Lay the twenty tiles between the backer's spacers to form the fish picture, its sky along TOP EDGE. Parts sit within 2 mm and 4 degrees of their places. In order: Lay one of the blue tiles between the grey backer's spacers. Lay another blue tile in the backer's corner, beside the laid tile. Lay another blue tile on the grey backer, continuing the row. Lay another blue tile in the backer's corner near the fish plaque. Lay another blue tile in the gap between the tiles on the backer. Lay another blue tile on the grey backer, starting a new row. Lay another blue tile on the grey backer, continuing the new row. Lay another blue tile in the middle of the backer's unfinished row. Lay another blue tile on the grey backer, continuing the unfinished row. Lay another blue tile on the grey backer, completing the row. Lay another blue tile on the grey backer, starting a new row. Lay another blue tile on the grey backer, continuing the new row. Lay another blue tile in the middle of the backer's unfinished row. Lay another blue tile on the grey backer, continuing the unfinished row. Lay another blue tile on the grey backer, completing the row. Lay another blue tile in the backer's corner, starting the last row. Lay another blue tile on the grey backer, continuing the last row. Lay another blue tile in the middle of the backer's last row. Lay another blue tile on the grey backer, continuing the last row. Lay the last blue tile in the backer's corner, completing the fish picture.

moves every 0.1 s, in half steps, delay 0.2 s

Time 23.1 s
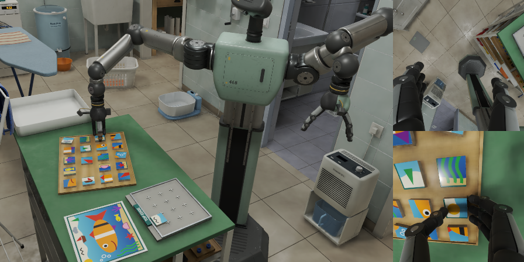C531 R399747640502599487472513595040t500470645i523528646m500528646r477528646e438640701 L621658529500600499402500520126t500576645i523426647m500426647r477426647e670579588

Rt500505500i500496500m500495500r500496500
Rt500505500i500501500m500501500r500496500
R502500501t500502500i500499500m500499500r500499500
Rt500507498i500496499m500496499r500498499
Rt500512496i500493498m500493498r500495498
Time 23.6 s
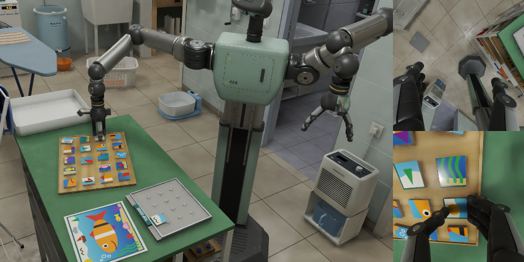C531 R399747640502599487472513595033t500474645i523524646m500525647r477525646e438640701 L621658529500600499402500520126t500576645i523426647m500426647r477426647e670579588

Rt500513495i500493498m500492498r500494498
Rt500514495
Rt500514496r500494499
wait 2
R502486501
R503472500
R511458486500504500500
R526454467500508500500
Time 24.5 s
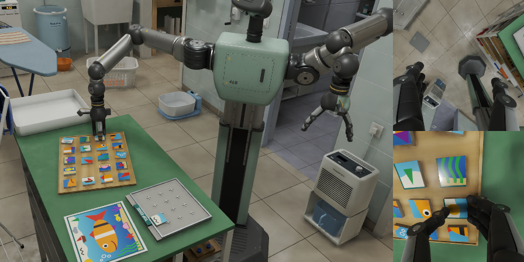C531 R399746640502599487472513595033t500474645i523524646m500524646r477524646e438639701 L621658529500600500402500520126t500576645i523426647m500426647r477426647e670579588

R541460443503514500500e489508484
R552472422504520498500e477514465
R560486405501524498500e469514451
R568494396501526498500e463516436
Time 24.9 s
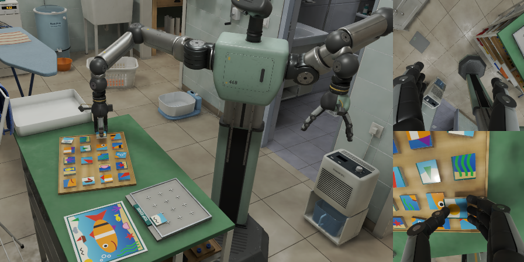C531 R404738633502599488478512597033t500474645i523524646m500524646r477524646e437639701 L621658530500600499402500520126t500576645i523426647m500426647r477426647e670579588

R569498394502528497500
R569498394502528497500
R570498395500528497500
R570498395500528497500
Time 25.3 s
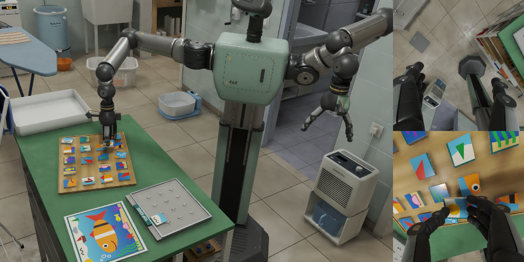C531 R417736611501599489497511599033t500474645i523524646m500524646r477524646e430642687 L621658529500600500402500520126t500576645i523426647m500426647r477426647e670579588

R569498397500526497500
R570498395501526498500
R570498395501528498500
R568498396500528497500
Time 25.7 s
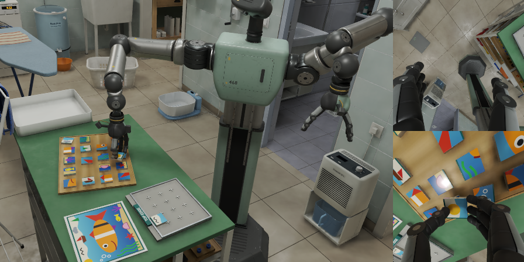C531 R432736588501599490517510598033t500474645i523524646m500524646r477524646e423644665 L621658529500600499402500520126t500576645i523426647m500426647r477426647e670579588

R568498396500528497500e511502375
R568498398500528497500
R568496396500528497500
R569498397500528497500
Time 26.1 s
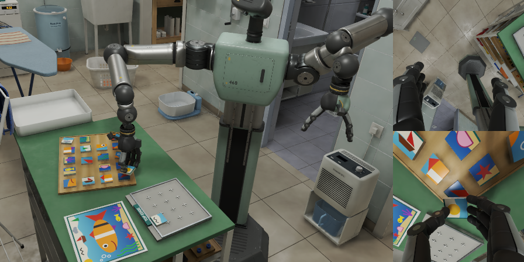C531 R447736564501600490537508592033t500474645i523524646m500524646r477524646e423645638 L621658529500600500402500520126t500576645i523426647m500426647r477426647e670579588

R570498395500526497500
R569498397500526497500e557496390
R566496397497528498500e563486395
R568496396497528498500e573494395
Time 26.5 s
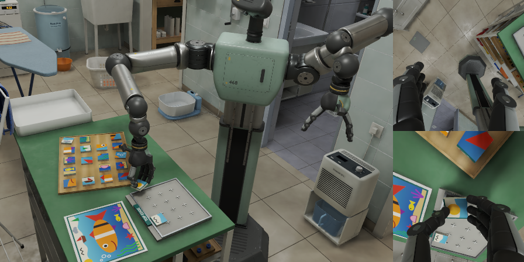C531 R462736541502600491556507583033t500474645i523524646m500524646r477524646e431647612 L621658529500600499402500520126t500576645i523426647m500426647r477426647e670579588

R569500397497526498500e581506404
R567504400498526499500e593508408
R562508406498524499500e599498417
R555512419497522498500e594502431
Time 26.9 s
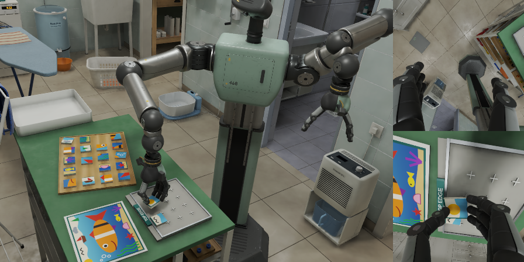C531 R477736518502599489572506569033t500474645i523524646m500524646r477524646e447646590 L622658529500600499402500520126t500576645i523426647m500426647r477426647e670579588

R540508438497518498500
R526506459498512499500
R513504480
R505500494
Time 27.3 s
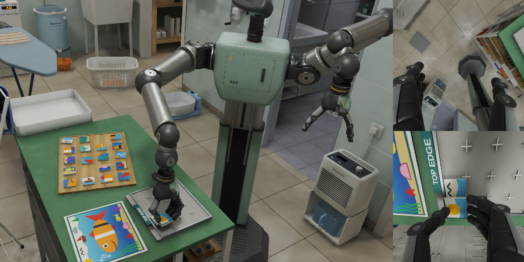C531 R489738499502599489582505556033t500474645i523524646m500524646r477524646e466646575 L622658529500600500402500520126t500576645i523426647m500426647r477426647e670578588

R500500500
hold
hold
R500498503500502500500
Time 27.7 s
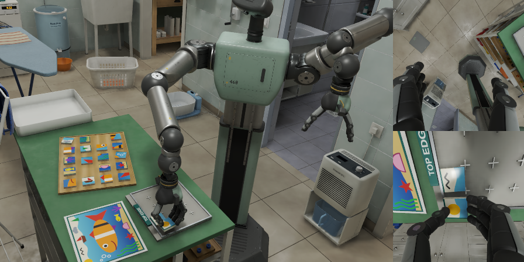C531 R491739496502599488584505555033t500474645i523524646m500524646r477524646e471647573 L622658529500600500402500520126t500576645i523426647m500426647r477426647e670578588

hold
hold
hold
hold
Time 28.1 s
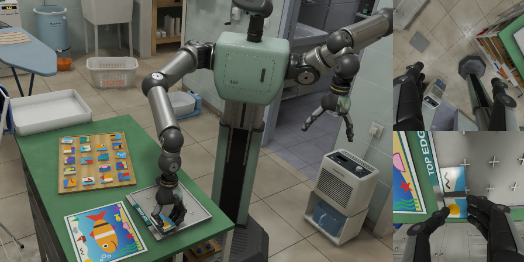C531 R491740496502599488584505554033t500474645i523524646m500524646r477524646e471647573 L622658529500600500402500520126t500576645i523426647m500426647r477426647e670578588

R496498505
R495498506
hold
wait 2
R500506503
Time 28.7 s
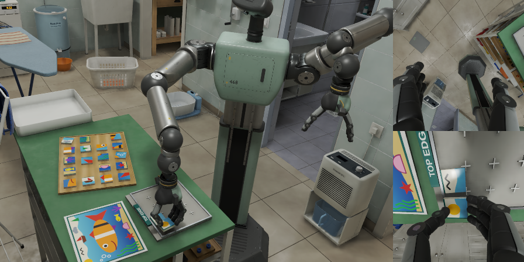C531 R490740496502599488584505554033t500474645i523524646m500524646r477524646e470647573 L622658529500600500402500520126t500576645i523426647m500426647r477426647e670578588

R499516504501500498500
R499518504
R499512504
R498506503
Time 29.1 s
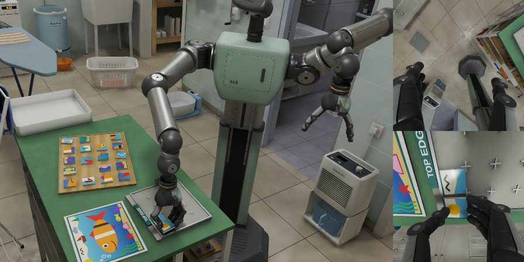C531 R490742496502599489584504554033t500474645i523524646m500524646r477524646e471648573 L622658529500600500402500520126t500576645i523426647m500426647r477426647e670578588

R496502502
R496498502
R498498503t500511497i500495499m500495499r500495499
R498498503t500504499i500498500m500498500r500498500
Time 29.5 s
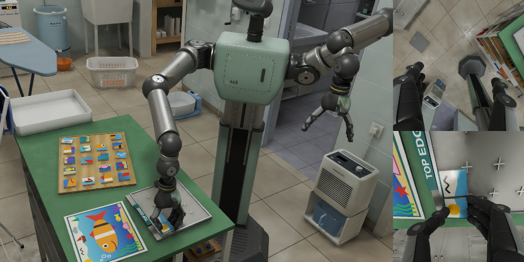C531 R490744496503599489584504554033t500474645i523524646m500524646r477524646e472650573 L622658529500600500402500520126t500576645i523426647m500426647r477426647e670578588

Rt500499500i500501500m500501500r500501500
hold
Rt500498500i500501500m500501500r500501500
Ri500501500m500501500r500501500
Rt500498500i500502500m500502500r500502500
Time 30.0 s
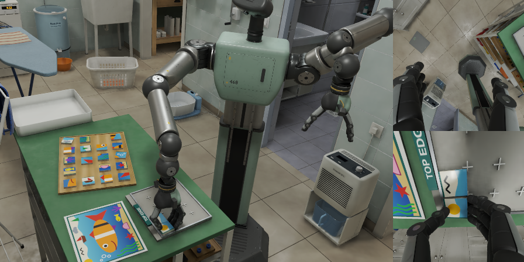C531 R490744496503599489584504554034t500473645i523525647m500525647r477525647e472650573 L622658529500600500402500520126t500576645i523426647m500426647r477426647e670578588

Rt500498500m500501500
Ri500501500m500501500
hold
hold
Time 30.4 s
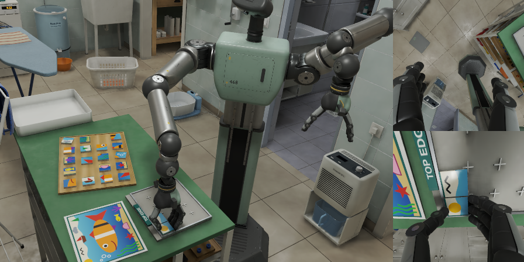C531 R489744496503599489584504554038t500471645i523527647m500527647r477527647e472650573 L622658529500600500402500520126t500576645i523426647m500426647r477426647e670578588

R500486503
R498474506
R483468515
R466470527500502500500
R443474545500506503500
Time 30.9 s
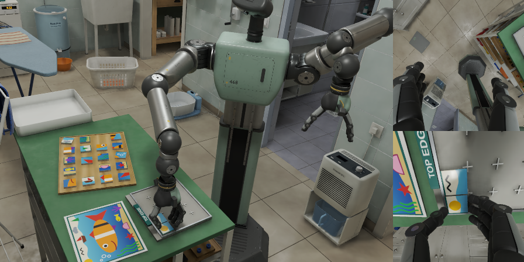C531 R489741496502599489584504554039t500471645i523527647m500527647r477527647e471648573 L622658529500600500402500520126t500576645i523426647m500426647r477426647e670578588

R422480562502508504500
R407488572502508504500
R402496576502508504500e428476558
R398500578502508504500e434472563
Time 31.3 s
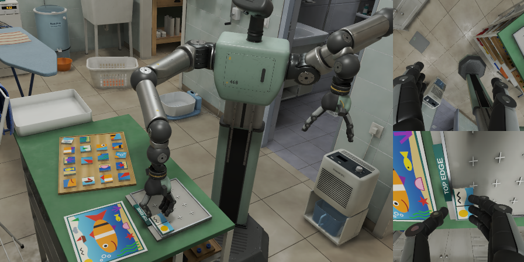C531 R478736505500599489586505551039t500471645i523527647m500527647r477527647e457645581 L622658529500600500402500520126t500576645i523426647m500426647r477426647e670578588

R400498577502508504500
R399498579502510504500
R400498577505510504500
R400498577505508504500
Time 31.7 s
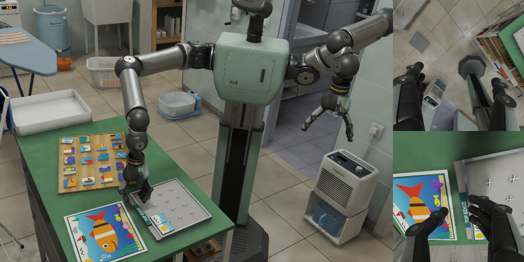C531 R456735521496599490589508545039t500471645i523527647m500527647r477527647e441641596 L622658529500600500402500520126t500576645i523426647m500426647r477426647e670579588

R400498577502508504500
R402502576502508504500
R403508574504508505500
R410514572504508505500
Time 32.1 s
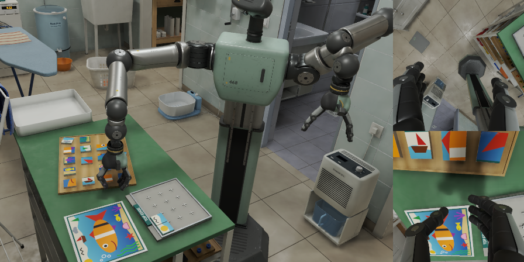C531 R433736538493600493591509539039t500471645i523527647m500527647r477527647e431640612 L621658529500600500402500520126t500576645i523426647m500426647r477426647e670579588

R421520563502508504500
R441520548500506503500e492502527 Le495502496
R460514532500504503500
R479506517
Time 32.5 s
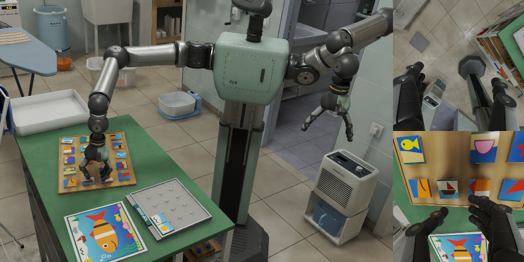C531 R413739553490599495593511534039t500471645i523527647m500527647r477527647e426642625 L621658530500600499402500520126t500576645i523426647m500426647r477426647e670579588

R493504510
hold
R500498503
R502498501
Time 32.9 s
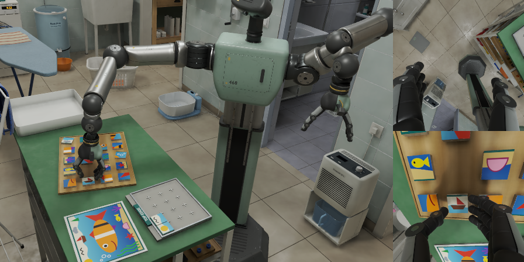C531 R407742557489599496594512532039t500471645i523527647m500527647r477527647e425642628 L621658529500600499402500520126t500576645i523426647m500426647r477426647e670579588

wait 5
R504496501
R506496499
hold
hold
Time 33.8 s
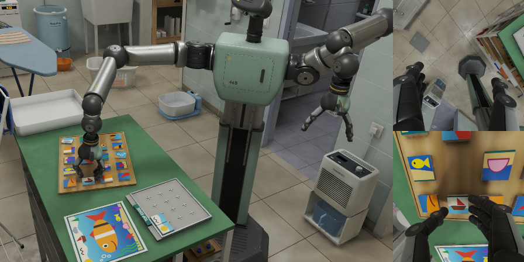C531 R407742557489599496594512532039t500471645i523527647m500527647r477527647e425642628 L621658529500600499402500520126t500576645i523426647m500426647r477426647e670579588

hold
R502508501502500501500
R502518501
R502520501
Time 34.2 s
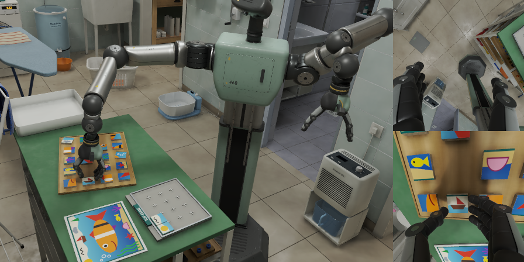C531 R407742557489599496594512532039t500471645i523527647m500527647r477527647e425642628 L621658529500600500402500520126t500576645i523426647m500426647r477426647e670579588

R502516501
R503510502
R503504502t500502500i500498500m500498500r500498500
R502500501t500505500i500495500m500495500r500495500
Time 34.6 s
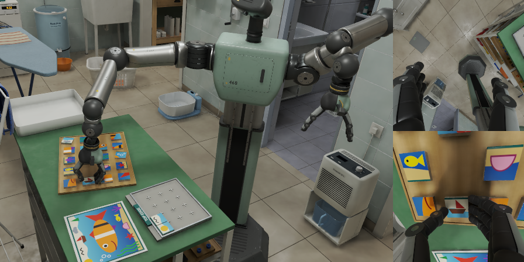C531 R407746557488599497594512533039t500471645i523527647m500527647r477527647e426644626 L621658529500600500402500520126t500576645i523426647m500426647r477426647e670579588

R502500501m500495500
Rt500505500i500501500m500499500r500499500
Rt500505500i500501500m500501500r500501500
Rt500503499i500498499m500497499r500498499
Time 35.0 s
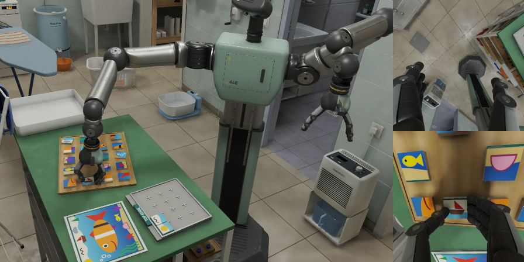C531 R407747557488599496594512533034t500473645i523525647m500525647r477525647e426644626 L622658530500600499402500520126t500576645i523426647m500426647r477426647e670579588

Rt500507498i500494499m500494499r500494499
Rt500511496i500492498m500491498r500491498
Rt500513495m500491497
Rt500514496m500492498
hold
Rt500514496
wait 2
R500488503
R504472501500498500500
R519458492501486498500
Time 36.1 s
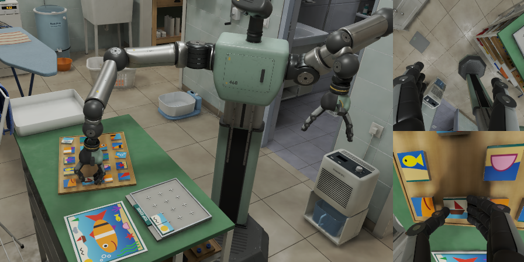C531 R407747557488599496594512533033t500474645i523524646m500524647r477524646e426644626 L621658529500600499402500520126t500576645i523426647m500426647r477426647e670579588

R539454482503472500500
R565462464503452500500
R586472450504434501500
R602484442507422500500e522486439
